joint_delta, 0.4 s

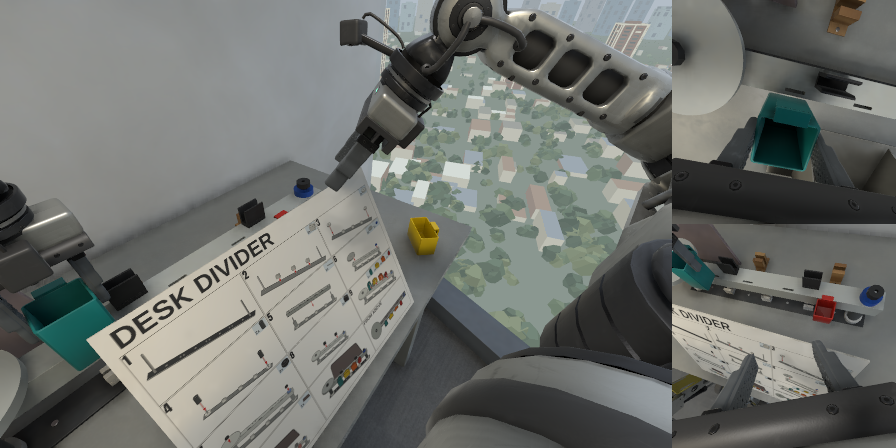R joints 96 90 -70 125 -73 76 -2, 379 -294 1066, 44 37 -82, 64 -77 0, 64. L joints 111 19 -109 88 -69 80 76, 464 55 963, 0 0 -100, 22 -98 0, 58. Torso joints 364. Base. Head -40 38. Camera 106 -56 1249, 60 -51 -62, -64 -76 0

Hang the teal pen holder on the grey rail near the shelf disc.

L498487500513498490529496 B500500500
